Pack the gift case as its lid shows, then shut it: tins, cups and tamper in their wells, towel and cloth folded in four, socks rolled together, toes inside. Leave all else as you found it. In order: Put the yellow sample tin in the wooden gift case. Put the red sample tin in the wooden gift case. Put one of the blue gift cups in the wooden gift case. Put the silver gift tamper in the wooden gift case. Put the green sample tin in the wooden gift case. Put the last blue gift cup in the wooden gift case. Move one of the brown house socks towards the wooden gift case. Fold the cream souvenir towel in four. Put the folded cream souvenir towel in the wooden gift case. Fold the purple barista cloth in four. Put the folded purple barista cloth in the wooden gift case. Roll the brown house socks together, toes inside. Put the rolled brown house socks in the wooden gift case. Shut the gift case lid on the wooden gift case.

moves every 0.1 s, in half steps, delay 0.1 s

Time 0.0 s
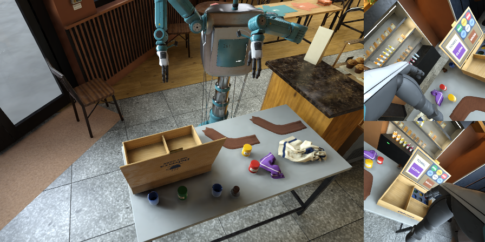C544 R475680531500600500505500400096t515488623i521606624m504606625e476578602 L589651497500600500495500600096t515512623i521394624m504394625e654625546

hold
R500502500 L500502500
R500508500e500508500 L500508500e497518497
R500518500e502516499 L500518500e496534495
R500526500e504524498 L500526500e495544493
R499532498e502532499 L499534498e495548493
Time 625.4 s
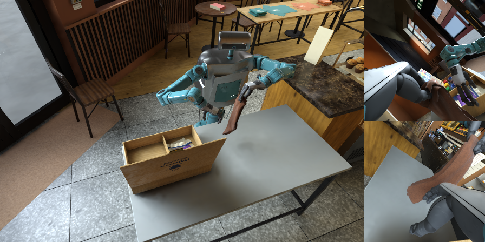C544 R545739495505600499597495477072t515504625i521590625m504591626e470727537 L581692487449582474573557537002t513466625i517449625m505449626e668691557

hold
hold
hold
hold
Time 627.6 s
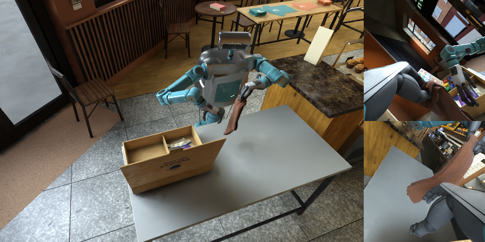C544 R545739494505600499597495477072t515504625i521590625m504591626e470727537 L581692487449582474573557538002t513466625i517449625m505449626e664704553

L488520513503472497500
L486524514503468497500
L485524517503466497500
L483524518503466497500
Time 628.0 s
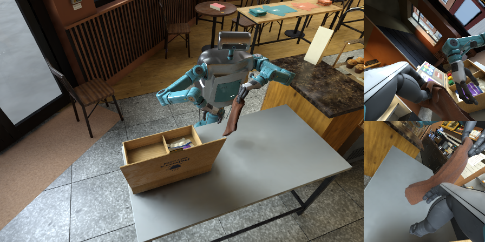C544 R545739495505600499597495477072t515504625i521590625m504591626e470727537 L579696489457584466565555553002t512466625i517449625m505449626e668701555

L483526518505466496500
L486526514505466496500
L493526514504468498500
L509524511502476499500
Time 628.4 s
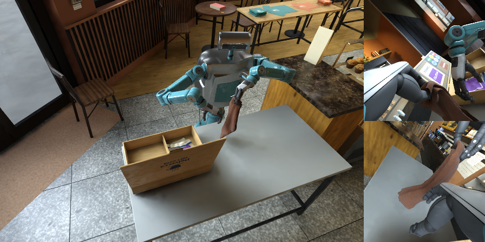C544 R545739495505600499597495477072t515504625i521590625m504591626e470727537 L576701492468586460554551567003t512466625i517449625m505449626e668697555

L529528508502486499500
L546530503504496498500
L556532501e545534516
L559532502502504499500e550538521
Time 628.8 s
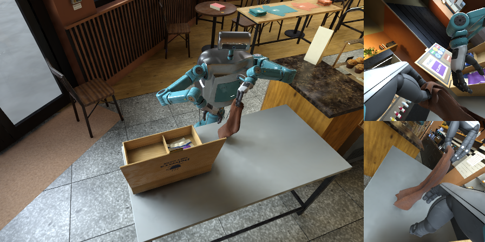C544 R545739495505600499597495477072t515504625i521590625m504591626e470727537 L581708494475587457544550575002t512466625i517449625m505449626e671699556

L560532503502504499500
L561532501501504497500
L561534501503504497500
L561534501
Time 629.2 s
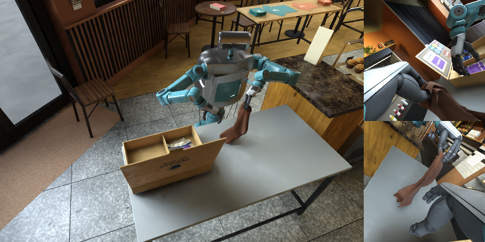C544 R545739495505600499597495477072t515504625i521590625m504591626e470727537 L594715494475587458546549574003t512466625i517449625m505449626e682706561

L560534503502504499500
L556534505502506499500
L553538508504506498500
L550542512506508498500
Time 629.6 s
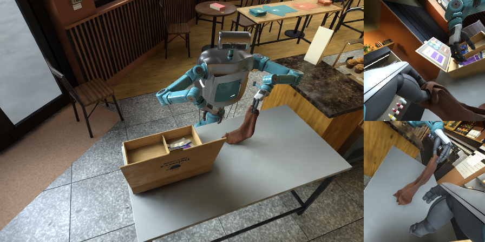C544 R545739495505600499597495477072t515504625i521590625m504591626e470727537 L606722495474588460549547574003t512466625i517449625m505449626e691712569

L549544514506508498500
L548546517503508497500e534514540
L541540516503508497500e527510534
L523524508e515504520
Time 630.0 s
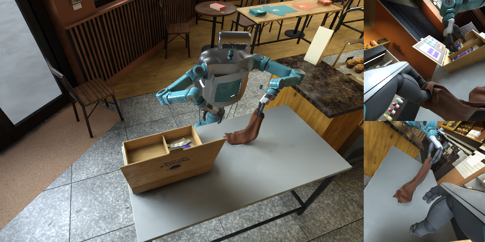C544 R545739494505600499597495477072t515504625i521590625m504591626e470727537 L618732498474590465554544572003t512466625i517449625m505449626e699716577

hold
L500500500
hold
hold
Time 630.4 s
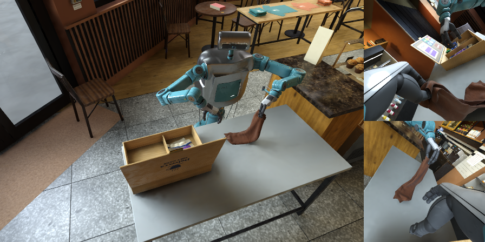C544 R545739495505600499597495477072t515504625i521590625m504591626e470727537 L621735499474590466556543571003t512466625i517449625m505449626e701716580

L503502501500502500500
L518518508502504499500
L538538513503508497500
L546546518503510497500
L548548517504510498500
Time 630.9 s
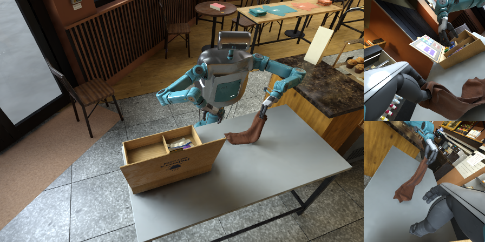C544 R545739495505600499597495477072t515504625i521590625m504591626e470727537 L625739501474591468559542570003t512466625i517449625m505449626e703718583

L548546517506510498500
L545546516505510496500
L544544517505508496500
L542544517505508496500
